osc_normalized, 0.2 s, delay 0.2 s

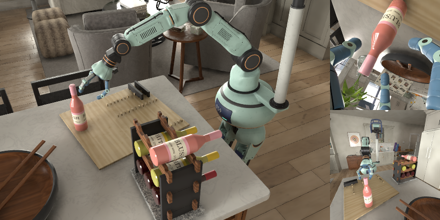R 753 -114 216, 63 -11 -77, 6 99 -9, 85, tips 0 -51 147, 44 25 147, -44 25 147. Base. Camera 928 1061 954, -33 -73 -60, -90 43 -2

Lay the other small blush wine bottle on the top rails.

[0.124, -0.018, -0.145, 0.000, 0.000, 0.000, -0.21, 0.000, 0.000, 0.000, 0.000, 0.000, 0.000, 0.000, 0.000, 0.000, 0.000, 0.000, 0.000]
